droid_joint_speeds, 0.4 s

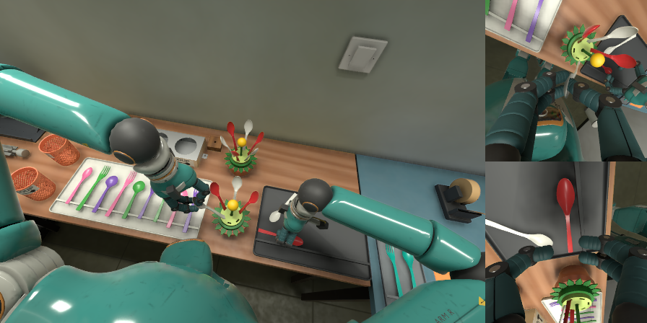R joints 82 77 -71 134 92 -79 -100, 329 -198 931, -3 8 -100, -100 8 4, 31, tips 0 -24 129, 12 23 131, -12 23 131. L joints 128 66 -84 136 -62 62 34, 278 46 1088, 2 -28 -96, 52 -82 25, 0, tips 0 6 144, 12 -3 146, -12 -4 145. Torso joints 471. Base. Camera 105 -93 1588, 54 10 -84, 25 -97 5

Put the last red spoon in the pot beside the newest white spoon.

[-0.19, -0.17, -0.20, 0.02, -0.46, 0.01, 0.10, 0.76, 0.000, 0.000, 0.000, 0.000, 0.000, 0.000, 0.000, 0.000, 0.000, 0.10, -0.31, -0.16, 0.02, -0.31, 0.05, 0.50, 1.00, 0.000, 0.000, 0.000, 0.000, 0.000, 0.000, 0.000, 0.000, 0.000, 0.000, 0.000, 0.000, 0.000]
